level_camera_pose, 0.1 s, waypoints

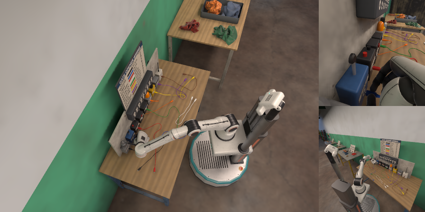R -301 1775 702, -46 87 19, 39 0 92, 0, tips 24 52 155, 26 80 156, 9 64 89, -14 61 80, -31 59 72. Base. Camera 1819, -5 87 50, 100 5 0
R425944425454587519539500592000t500500500i500500500m500500500r500500500l500500500 B500500500

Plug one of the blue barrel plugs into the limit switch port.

R422944426454587519539500592000t503516493i503484491r499500499l501500501
